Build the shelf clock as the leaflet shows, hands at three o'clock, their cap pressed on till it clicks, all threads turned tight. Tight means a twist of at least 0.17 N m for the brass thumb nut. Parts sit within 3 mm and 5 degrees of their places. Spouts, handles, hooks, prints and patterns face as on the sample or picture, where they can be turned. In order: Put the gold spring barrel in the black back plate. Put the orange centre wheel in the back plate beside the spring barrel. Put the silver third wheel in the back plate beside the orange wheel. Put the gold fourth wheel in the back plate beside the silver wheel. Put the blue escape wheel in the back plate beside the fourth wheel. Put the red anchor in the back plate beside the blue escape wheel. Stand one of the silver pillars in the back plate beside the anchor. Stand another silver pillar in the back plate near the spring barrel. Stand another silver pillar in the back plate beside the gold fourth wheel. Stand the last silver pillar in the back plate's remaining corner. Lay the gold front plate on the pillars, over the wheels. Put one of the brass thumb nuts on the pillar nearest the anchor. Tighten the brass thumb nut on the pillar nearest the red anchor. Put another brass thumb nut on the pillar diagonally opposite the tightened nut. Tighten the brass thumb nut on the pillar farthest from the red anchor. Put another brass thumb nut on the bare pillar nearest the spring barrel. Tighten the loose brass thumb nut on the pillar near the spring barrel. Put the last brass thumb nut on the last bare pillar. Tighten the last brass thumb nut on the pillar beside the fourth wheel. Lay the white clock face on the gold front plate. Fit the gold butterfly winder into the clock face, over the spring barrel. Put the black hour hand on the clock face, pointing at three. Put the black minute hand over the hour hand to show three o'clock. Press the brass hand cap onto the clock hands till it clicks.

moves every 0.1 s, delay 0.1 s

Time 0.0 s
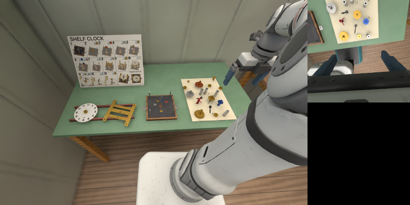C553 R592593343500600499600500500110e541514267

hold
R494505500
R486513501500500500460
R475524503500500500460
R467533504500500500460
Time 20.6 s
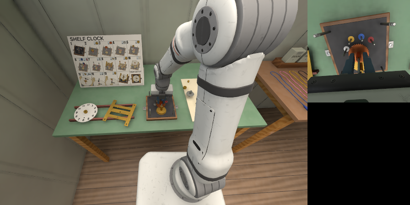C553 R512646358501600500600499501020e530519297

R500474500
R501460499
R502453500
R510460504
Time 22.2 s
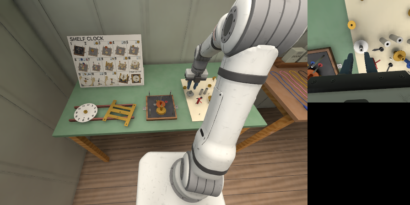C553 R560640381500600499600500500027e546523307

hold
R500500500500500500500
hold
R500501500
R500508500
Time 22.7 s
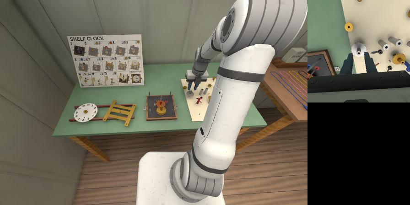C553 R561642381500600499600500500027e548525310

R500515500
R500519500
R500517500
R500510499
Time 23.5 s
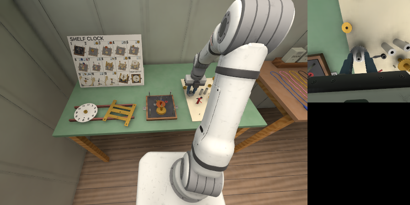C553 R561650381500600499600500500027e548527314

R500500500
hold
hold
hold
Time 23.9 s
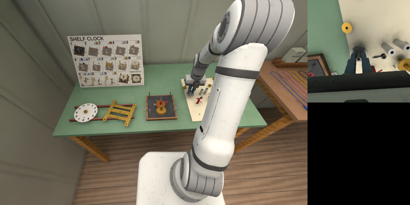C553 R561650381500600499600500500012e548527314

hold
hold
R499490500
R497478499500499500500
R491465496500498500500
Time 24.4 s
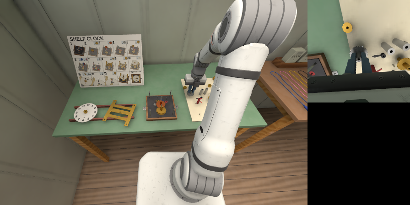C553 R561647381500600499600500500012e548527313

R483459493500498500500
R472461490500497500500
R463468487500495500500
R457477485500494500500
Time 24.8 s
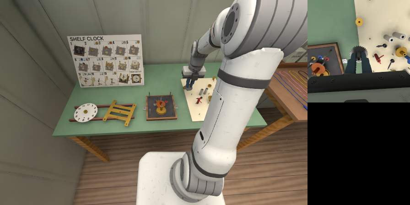C553 R552631378500600500600500504012e544521303

R454483483500494500500
R452487483499494501500
R452488483499493501500
R452488483500493501500
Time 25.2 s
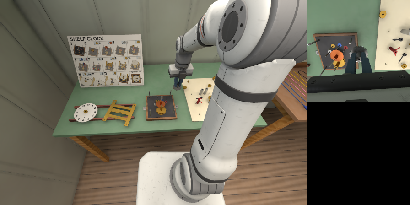C553 R532624371501600499599499513012e538518292

R452488482500494500500
R452492483500494500500
R455499484500494501500
R466515488500495501500
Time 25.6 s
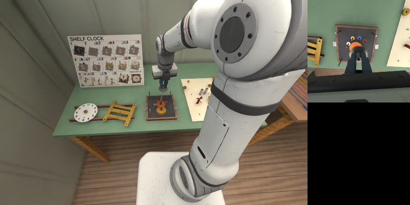C553 R512620364501600500597499523012e534516286

R478528492
R489531497499499500500
R496524499
R500513500
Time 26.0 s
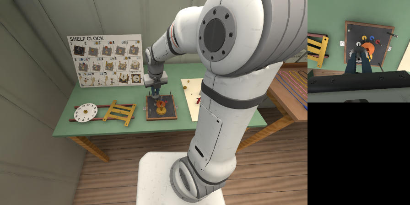C553 R504631361501600499597499526012e530517289

hold
hold
hold
R500503500500500501500
R500507500
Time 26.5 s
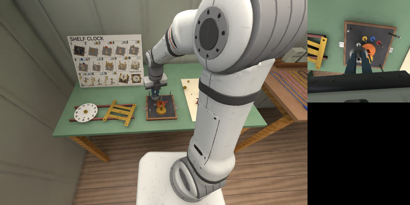C553 R504633361501600499597499526012e529518291

R500510501
R500512500501500500500
R500516500
R500520499
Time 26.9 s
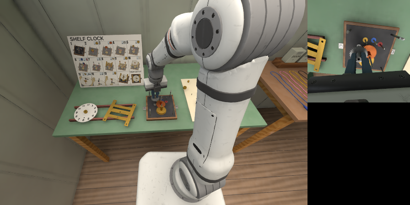C553 R504637361500600500597500526012e528518293

R500520500
R500517500
R500510500
hold
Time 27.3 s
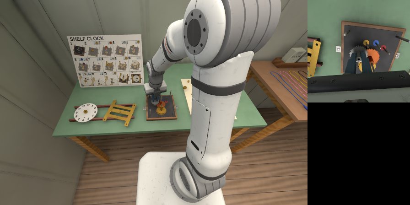C553 R504645361500600500597500526012e526520299

hold
R500500500500500500510
R500500500500500500508
hold
hold
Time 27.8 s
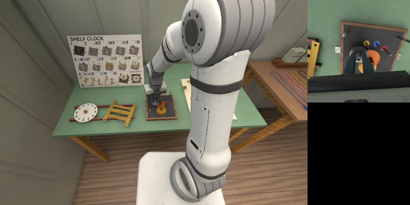C553 R504646361500600500597500526020e526521299

hold
hold
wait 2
R500488500
R501476500
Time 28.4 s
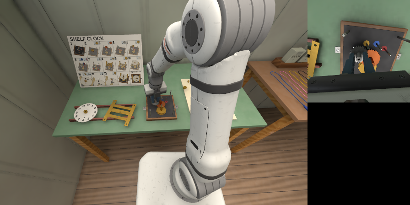C553 R504646361500600500597500526020e526521299

R502462499
R505455500
R518459502
R532471504499501500507
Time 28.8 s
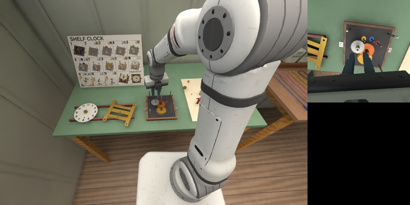C553 R505629361500600500597500526020e530517290

R544489505499502500500
R551502506500502500500
R554509506500502499500
R554510506500502499500
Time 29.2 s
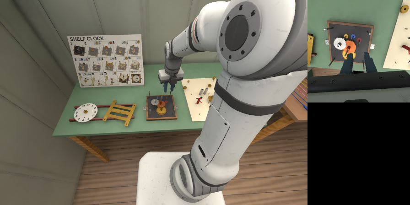C553 R525625363499600499597501524027e535516286

R553510506
R554510506500502499500
R554510507500502499500
R554510507500502499500
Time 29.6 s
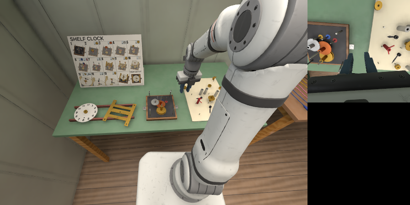C553 R547630366499600499598501521027e540517289

R554510506500502499500
R554510506
R554510507500502499500
R554510507
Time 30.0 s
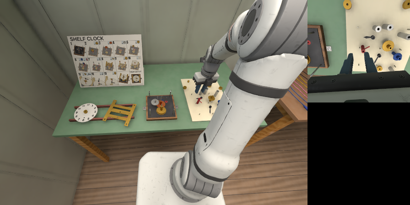C553 R570634368499600499598501519027e548519296

R551510506500502499500
R545511505
R530514504
R515516502
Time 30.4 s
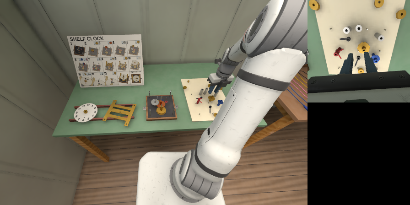C553 R590638371499600499599501516027e557523303

R504511501
hold
hold
hold
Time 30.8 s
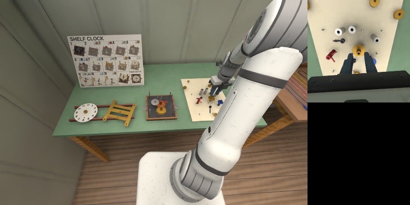C553 R592642371500600499599500516027e560525306

R500507500501501500500
R500515499
R501518499
R501516500
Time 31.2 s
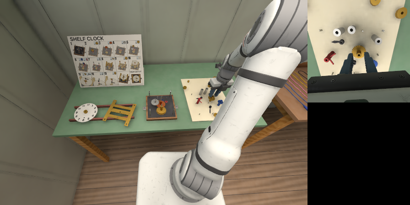C553 R592646371500600500599500515027e560526307

R500509500
hold
hold
R500500500500500500473
hold
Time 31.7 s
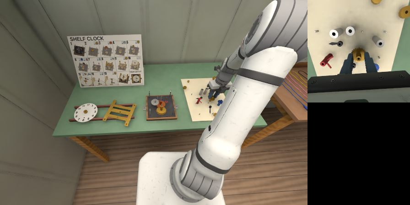C553 R592649371500600500599500515027e561527309

hold
hold
hold
hold
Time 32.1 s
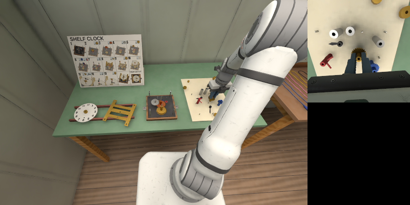C553 R592649371500600500599500515012e562527309

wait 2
R499489499
R496478499
R486468499
R474465499
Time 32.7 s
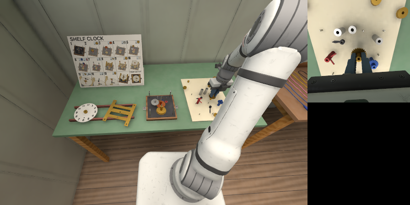C553 R591643371500600500599500515012e560525307

R461473499
R452485498
R448493499
R447495498
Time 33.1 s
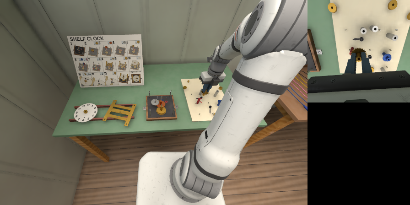C553 R574634370501600500599499515012e551520299

R447496498
R447496498
R447496498
R447495498
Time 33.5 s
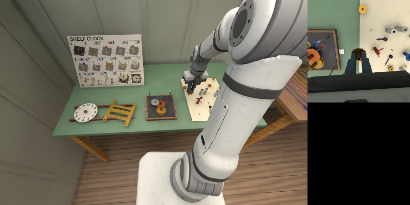C553 R551632369501600500599499515012e543518295

R447495498
R447496498
R447496498
R447496499
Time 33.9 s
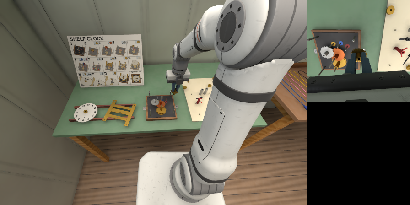C553 R529630368501600500599499515012e537518292

R451496499
R458499499
R473506499499500501500
R487512500
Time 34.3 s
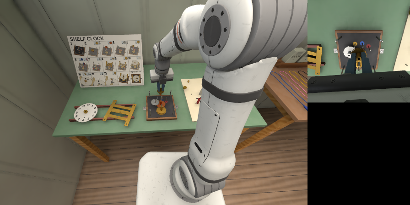C553 R510629368501600500599499515012e531518293

R496509501
R499503500
hold
hold
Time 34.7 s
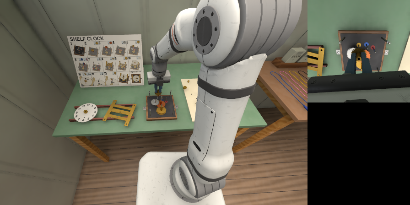C553 R508632368500600499599500515012e530519296

R500504501501500500500
R500507501
R500510500
R500511500
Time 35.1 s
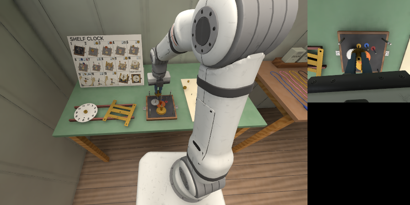C553 R508634368500600500599500515012e529519296

R500516499
R500520500
R500521500
R500517500
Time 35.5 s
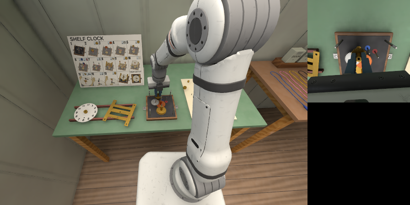C553 R508642368500600500599500515012e528521300

R500510500
hold
hold
R500500500500500500510
R500500500500500500508
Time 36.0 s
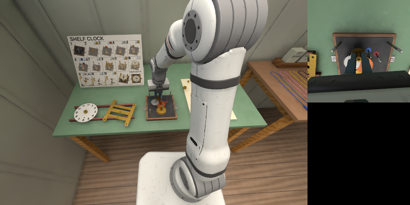C553 R508645368500600500599500515012e527522303

hold
hold
hold
hold
hold
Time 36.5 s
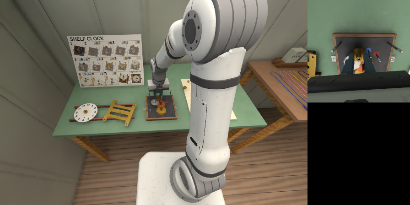C553 R508645368500600500599500515022e527522303

hold
hold
hold
R500489499
R502478499
